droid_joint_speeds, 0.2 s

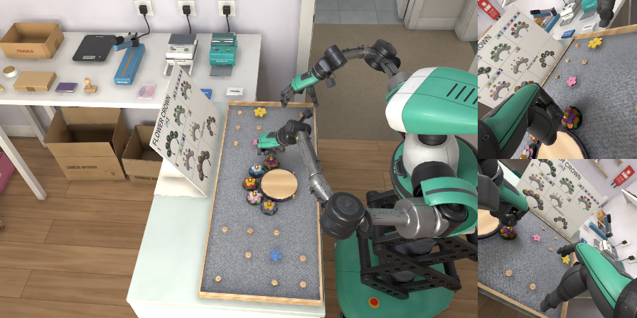R joints 77 79 -36 131 78 -90 46, 448 -270 151, 0 0 -100, 100 1 0, 96, tips 15 -12 123, 24 106 124, 7 106 126, -10 40 66, -21 39 59. L joints 115 18 -95 94 73 -64 54, 545 -92 70, 0 0 -100, -87 49 0, 0, tips 21 -44 80, 17 -47 124, 6 -44 74, -10 -40 66, -22 -39 60. Torso joints 178. Base. Camera 515 883 1190, 10 -64 -76, -99 -9 -5

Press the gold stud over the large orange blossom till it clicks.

[0.00, 0.01, 0.00, 0.00, 0.00, 0.01, 0.00, 0.00, 0.000, 0.000, 0.000, 0.000, 0.000, 0.000, 0.000, 0.000, 0.000, 0.000, 0.000, 0.000, 0.000, 0.000, 0.000, -0.04, -0.01, -0.03, 0.01, -0.06, 0.02, 0.04, 1.00, 0.000, 0.000, 0.000, 0.000, 0.000, 0.000, 0.000, 0.000, 0.000, 0.000, 0.000, 0.000, 0.000, 0.000, 0.000, 0.000, 0.000, 0.000, 0.00]
